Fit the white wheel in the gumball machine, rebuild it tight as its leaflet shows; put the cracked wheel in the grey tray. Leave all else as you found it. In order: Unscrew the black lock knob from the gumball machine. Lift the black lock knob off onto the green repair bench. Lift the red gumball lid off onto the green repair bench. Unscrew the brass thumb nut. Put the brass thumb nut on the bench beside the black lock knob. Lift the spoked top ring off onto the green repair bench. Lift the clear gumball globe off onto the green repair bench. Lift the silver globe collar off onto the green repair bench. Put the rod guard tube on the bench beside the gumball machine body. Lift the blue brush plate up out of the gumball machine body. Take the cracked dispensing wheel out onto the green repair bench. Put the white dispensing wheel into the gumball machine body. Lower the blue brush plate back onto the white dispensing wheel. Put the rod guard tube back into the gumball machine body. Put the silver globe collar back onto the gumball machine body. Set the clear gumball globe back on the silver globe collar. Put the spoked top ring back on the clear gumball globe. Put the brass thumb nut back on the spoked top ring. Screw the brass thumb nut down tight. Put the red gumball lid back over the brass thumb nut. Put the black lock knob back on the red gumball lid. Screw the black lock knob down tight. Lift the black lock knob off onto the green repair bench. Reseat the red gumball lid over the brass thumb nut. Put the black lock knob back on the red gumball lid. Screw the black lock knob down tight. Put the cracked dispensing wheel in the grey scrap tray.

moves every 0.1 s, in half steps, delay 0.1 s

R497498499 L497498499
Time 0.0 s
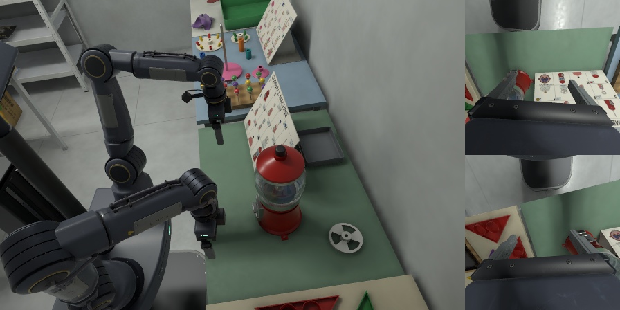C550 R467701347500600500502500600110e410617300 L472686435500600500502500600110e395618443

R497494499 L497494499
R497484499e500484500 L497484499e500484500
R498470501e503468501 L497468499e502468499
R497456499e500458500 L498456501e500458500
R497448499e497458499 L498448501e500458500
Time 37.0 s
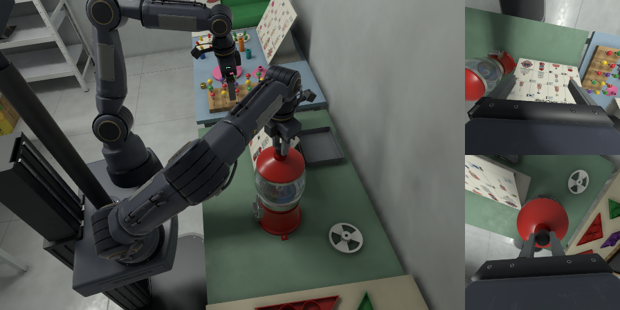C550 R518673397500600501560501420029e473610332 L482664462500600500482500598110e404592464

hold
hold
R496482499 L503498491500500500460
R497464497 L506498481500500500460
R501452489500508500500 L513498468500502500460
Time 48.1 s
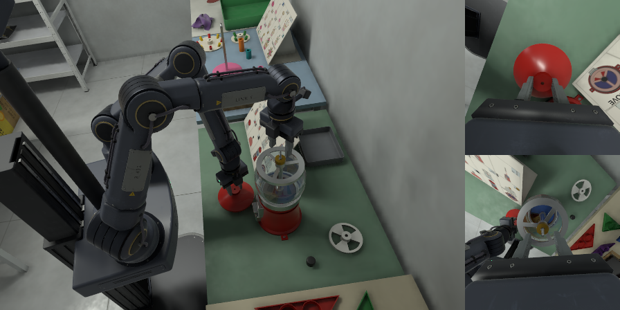C550 R518674397500600500575500434047e448597366 L478753419500600500582499558037e456623445

R497516499502464499500 L497516499
R497516499500464500500 L497512499
R497516499500464500500 L498506501
R499518498500466500500
R497524499500474500500
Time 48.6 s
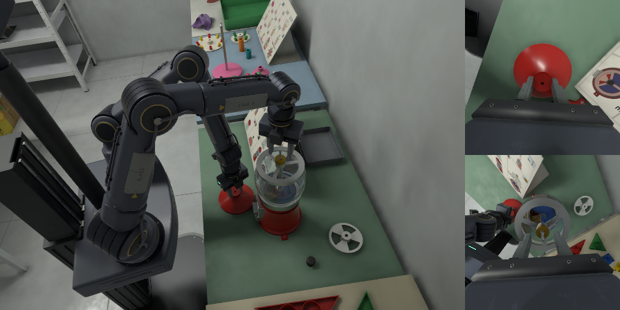C550 R518679397500600500593500462047e450598364 L477756418500600500582500558037e457626444

R497530499500482500500 L497500499500500500500
R497526499
R497518499
R497508499500500500500
R498502501
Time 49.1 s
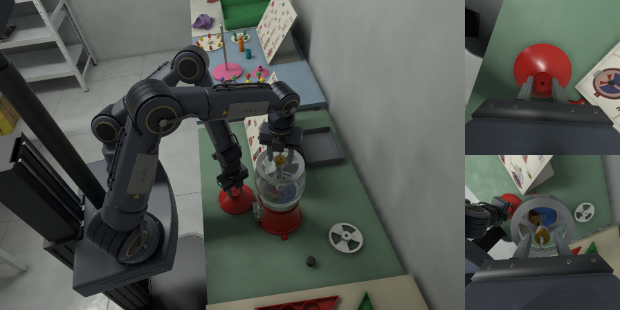C550 R518685397500600500595500470047e452599365 L477756418500600500582500558037e457626444

hold
R497498499500500500460 L500500500499500498519
R497498499500500500460
R497498499500500500460
R498498501500500500460
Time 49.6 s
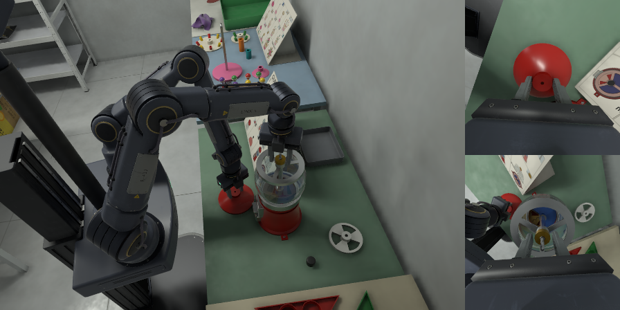C550 R518685397500600500595500470030e452599365 L478756418500600500582500558056e458626444

L497498499500500500500
hold
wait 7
L499500498
hold
hold
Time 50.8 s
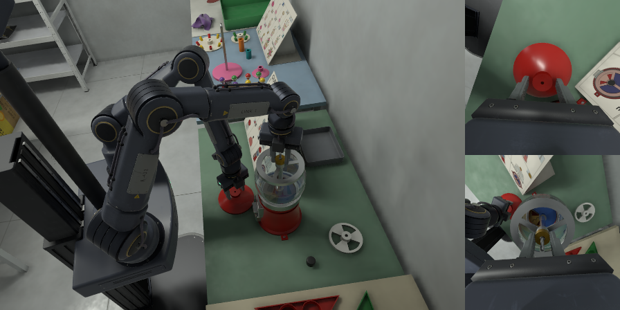C550 R518685397499600500595501470029e452599365 L478756418500600500582500558056e458626444

hold
R497498499499456498500 L498480501
R497498499499412498500 L498458501e481476525
R497498499502394499500 L496432501
R498496501502394499500 L494414502
R496496499500392500500 L489400504
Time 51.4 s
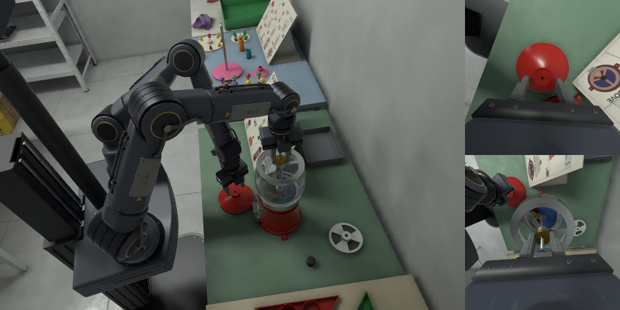C550 R518685397500600500595500532029e455599359 L478745418500600500582500558056e450617450

R496496499500396500500 L484398508
R496496499500394500500 L478394509
R496496499500392500500 L476396510
R496496499500392500500 L476396510
R496496499501394502500 L476400510
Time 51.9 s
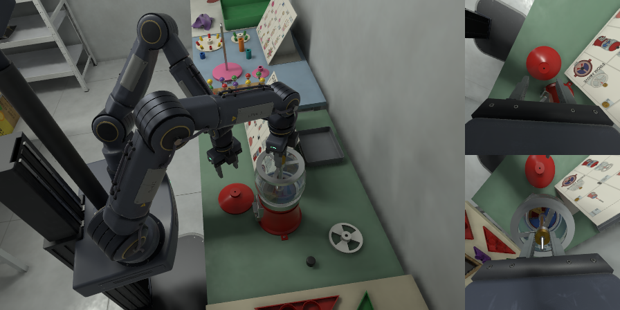C550 R518685397500600500526500597029e459599353 L473718421501600500582500558056e430601458

R495496497501392502500 L478414509
R495496497501394502500 L484434508
R495496497500392500500 L489454504
R495494497500394500500 L492472501
R495494497501394502500 L496488499
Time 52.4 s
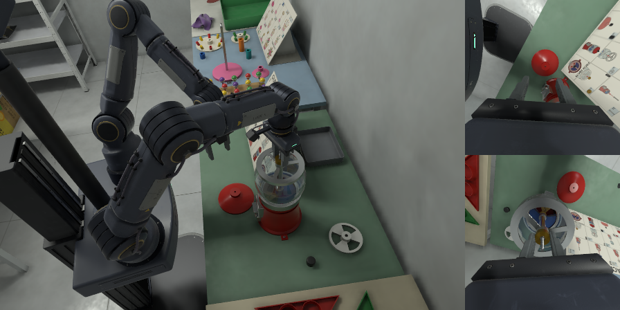C550 R518685397501600500432500574029e463601347 L469700423500600500582500558056e417595461

R495494497500394500500 L497496499
R496494495498392501500
R496494495498392501500
R496494495498394501500
R497494497498396501500
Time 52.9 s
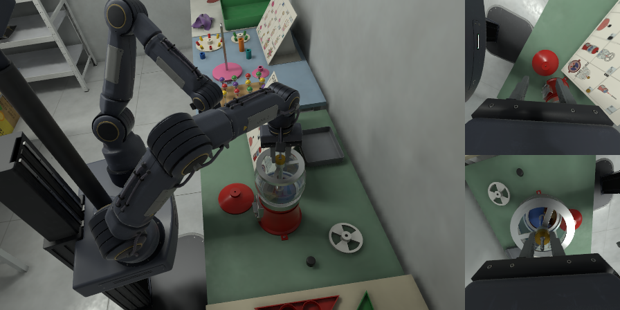C550 R518685398500600500401500484029e467604342 L469699423500600500582500558056e417595461

R497494497500394500500
R499494496500394500500
R499494496500392500500
R499492496500392500500
R499492496500396500500
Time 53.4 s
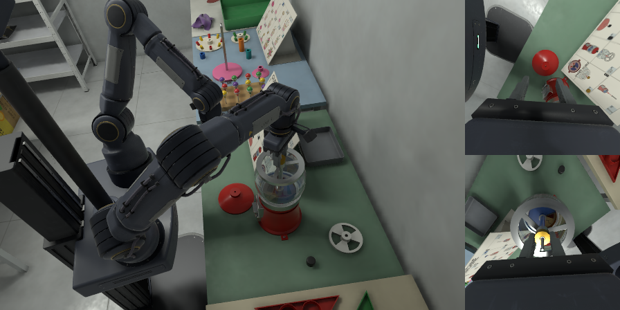C550 R518685397500600500461500408029e471607337 L469699423500600500582500558056e417595461

R499492496500396500500
R499492498500394500500
R499492498500400500500
R499492498500438500500
hold
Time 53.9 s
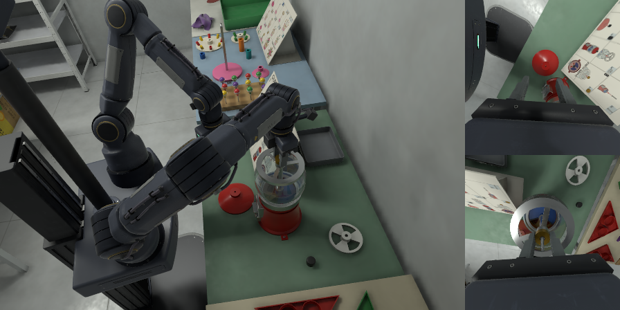C550 R518685397500600500550500413029e474611334 L469699423500600500582500558056e417595461

hold
hold
R497498499500500500500
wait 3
R497496499500502500512
R497492499499510498500
R499492498499546498500
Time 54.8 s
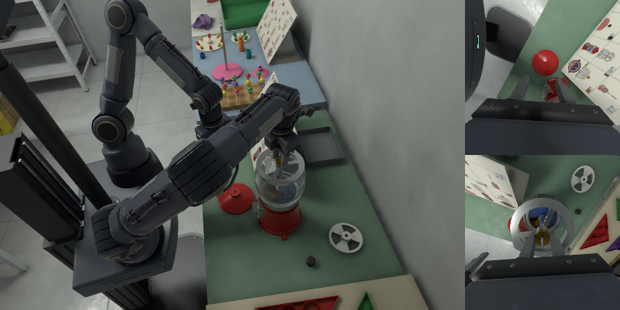C550 R518685397500600500553500415029e474611334 L469699423500600500582500558056e417595461

R499492498500584500500
R498496501500602500500
R496500501500604500500
R496500501500606500500
R497500499500606500500
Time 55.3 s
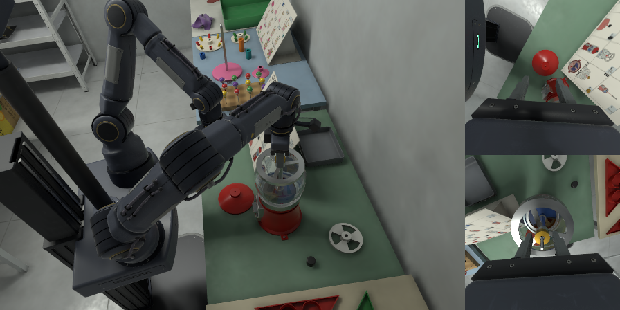C550 R518684397500600500466500406041e470607337 L469699423500600500582500558056e417595461

R499498498500604500500
R497498499498604501500
R498498501498604501500
R498500501500602500500
R497500499500604500500
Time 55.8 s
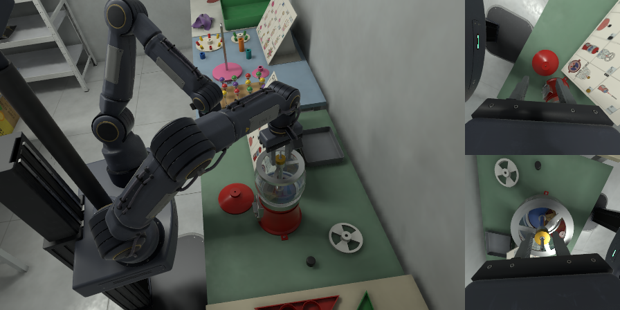C550 R518684397500600500403500476041e466604342 L469699423500600500582500558056e417595461

R497498499500606500500
R497498499500604500500
R497498499500604500500
R497498499500606500500
R497498499500606500500
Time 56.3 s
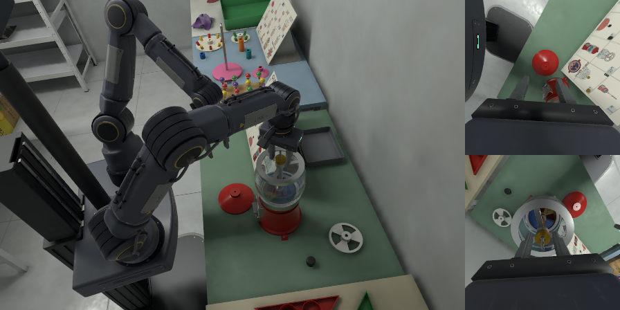C550 R518684397500600500426500567041e462601347 L469699423500600500582500558056e417595461

R497500499500606500500
R498500501500604500500
R498498501500604500500
R498498501500606500500
R497498499500606500500
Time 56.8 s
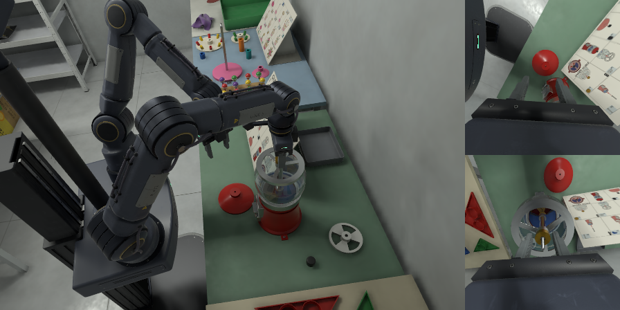C550 R518684397500600500516500599041e458599353 L469699423500600500582500558056e417595461

R497500499500602500500
R497500499500606500500
R497498499500606500500
R497498499500606500500
R497498499500606500500
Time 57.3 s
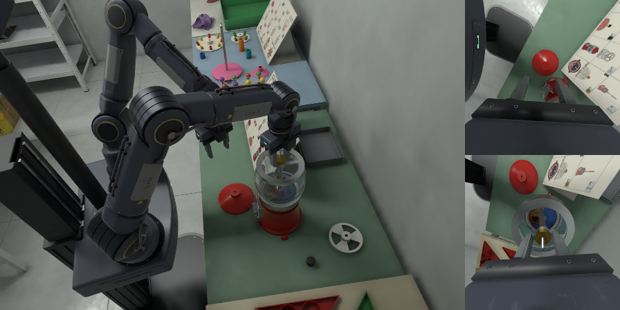C550 R518684397500600500590500543041e454598359 L469699423500600500582500558056e417595461

R497500499500604500500
R497500499500596500479
R499498498500562500500
R498498501500512500500
R497498499500458500500
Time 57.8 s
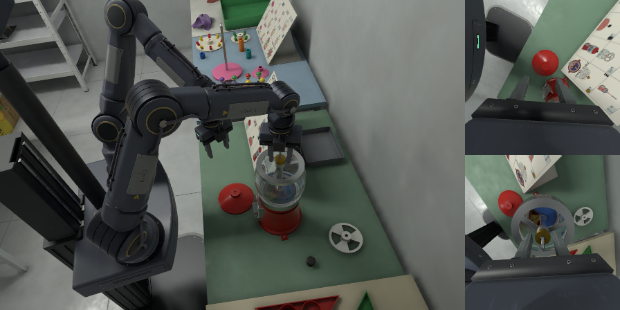C550 R518684397500600500598500479041e452599364 L469699423500600500582500558056e417595461

R497498499500416500500
R497498499500396500500
R497498499500396500500
R497498499500396500500
R497496499500396500500
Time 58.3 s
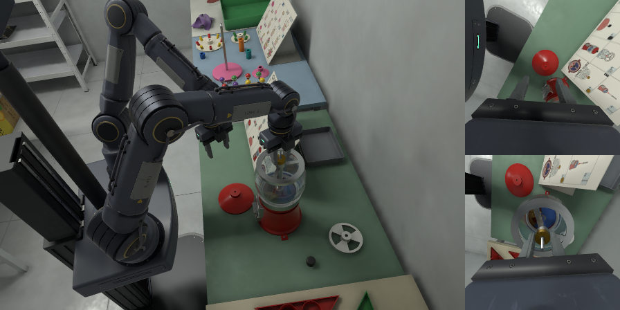C550 R518684397500600500577500564030e455599357 L469699423500600500582500558056e417595461

R497496499500396500500
R497496499500396500500
R497496499500396500500
R497496499500396500500
R497496499500394500500
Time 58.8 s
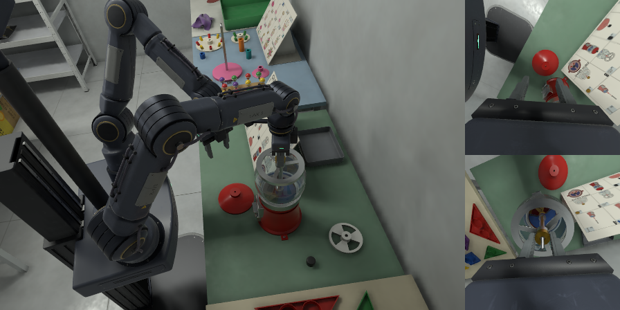C550 R518684397500600500500500600030e459599352 L469699423500600500582500558056e417595461

R497496497500396500500
R497496497500396500500
R497496497498398501500
R497496497498396501500
R497494499500394500500
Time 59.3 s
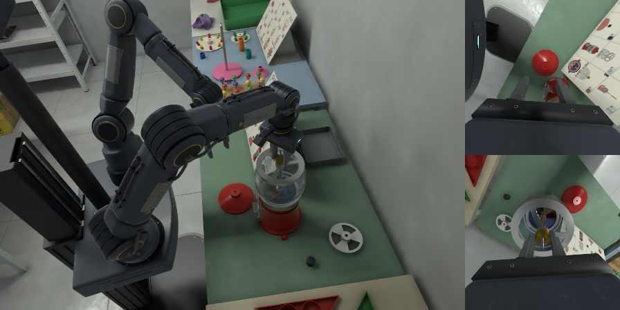C550 R518684397500600500412500548030e463602346 L469699423500600500582500558056e417595461

R497494499500394500500
R497494499500396500500
R497494499500396500500
R497494497500396500500
R497494497500394500500
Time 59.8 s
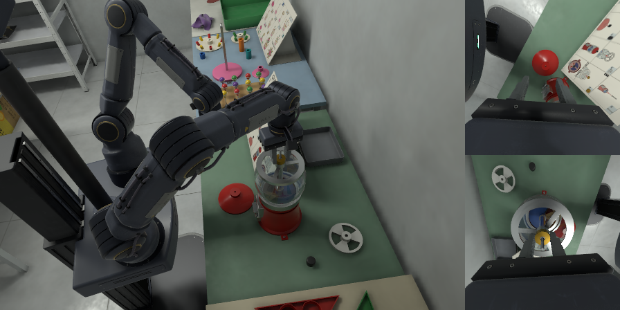C550 R518684397500600500411500454030e467604341 L469699423500600500582500558056e417595461

R497494497500394500500
R497494499500398500500
R497494499500396500500
R497494499500396500500
R497492499500394500500
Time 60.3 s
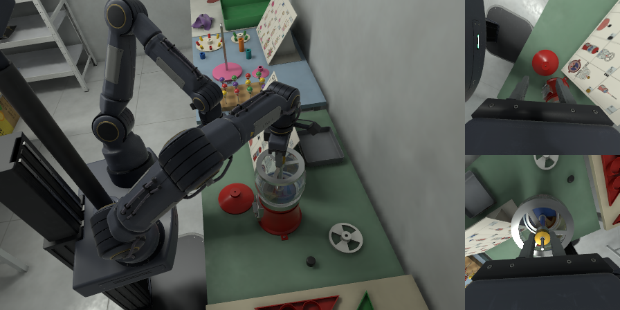C550 R518684397500600500489500401030e471608336 L469699423500600500582500558056e417595461

R497492499500394500500
R497492499500404500500
R497492499500440500500
R497492499500478500500
hold
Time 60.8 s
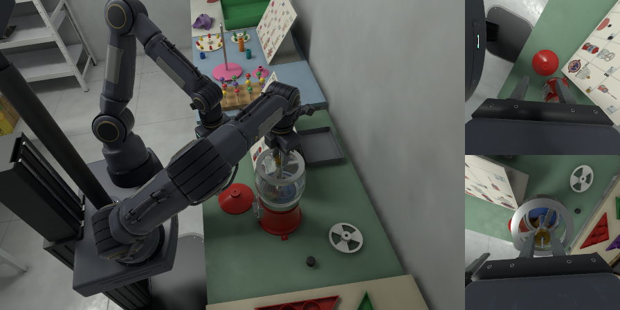C550 R518684397500600500553500415030e474610334 L469699423500600500582500558056e417595461

hold
R497498499
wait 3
R497496499500500500511
R497494499500508500500
R497494499500544500500
R497494499500584500500
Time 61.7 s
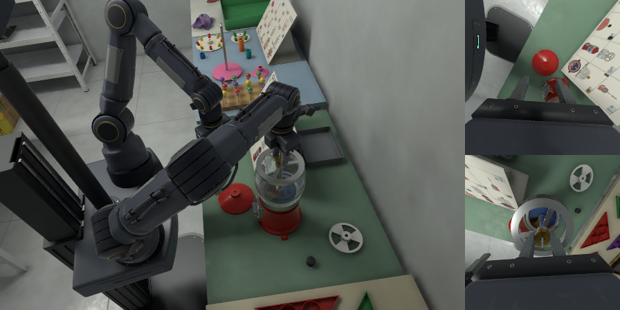C550 R518684397500600500548500412030e474610334 L469699423500600500582500558056e417595461

R497494499500602500500
R497500499500606500500
R497500499500606500500
R497500499500604500500
R497500499500604500500
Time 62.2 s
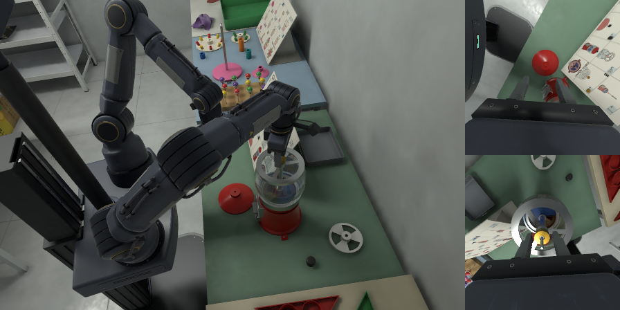C550 R518684397500600500448500415041e469606338 L469699423500600500582500558056e417595461

R497500499500604500500
R498498501498604501500
R498498501498604501500
R498500501500604500500
R497500499499604498500
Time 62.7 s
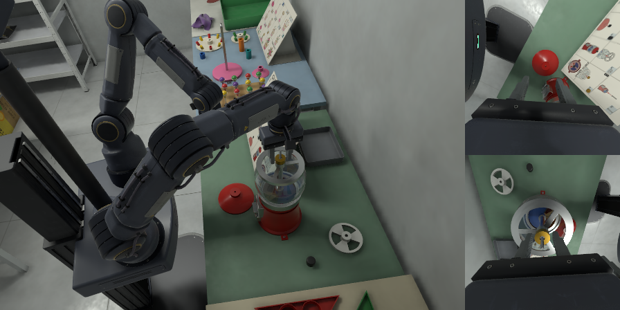C550 R518684397500600500400500495041e465603343 L469699423500600500582500558056e417595461

R497498499500606500500
R497498499500606500500
R497498499500604500500
R497500499500602500500
R497500499500604500500
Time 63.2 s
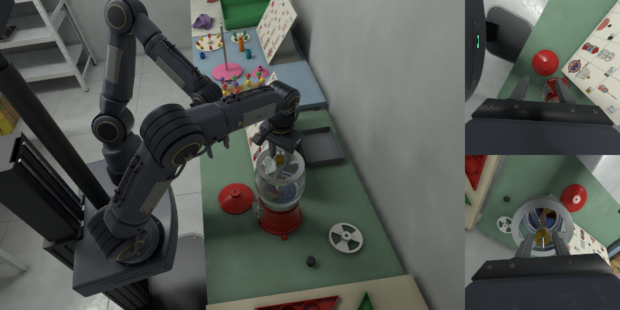C550 R518684397500600500433500575041e462601347 L469699423500600500582500558056e417595461

R497500499500604500500
R498498501500604500500
R498498501500604500500
R497500499500606500500
R497500499500604500500
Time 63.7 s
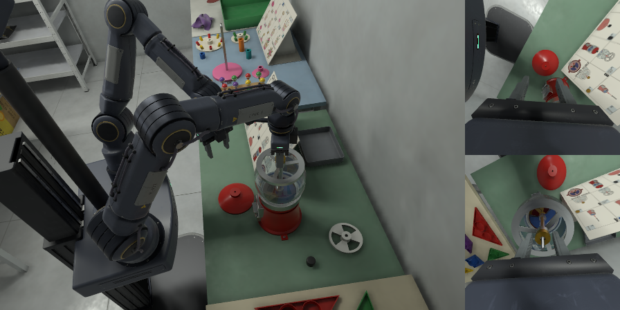C550 R518684397500600500535500594041e457599354 L469699423500600500582500558056e417595461

R497500499500602500500
R498498501499604498500
R497498499500604500500
R497500499500606500500
R499500498500604500500
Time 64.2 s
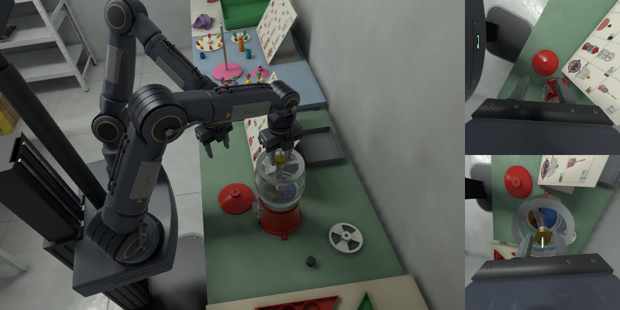C550 R518684397500600500594500533041e454598359 L469699423500600500582500558056e417595461

R498500501500598500479
R497498499500560500500
R497498499500512500500
R499498498500458500500
R497498499500418500500
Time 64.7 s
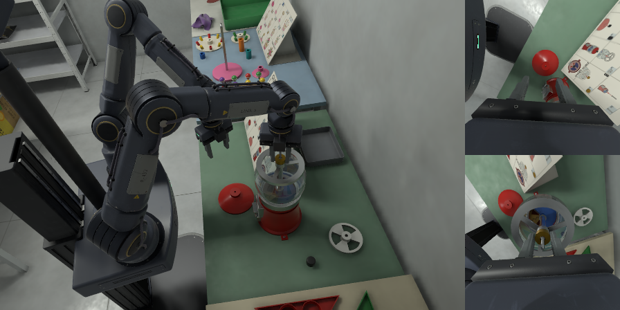C550 R518684397500600500600500492030e452599363 L469699423500600500582500558056e417595461

R497498499500400500500
R497498499500396500500
R497498499500394500500
R496498499500396500500
R496498499500396500500
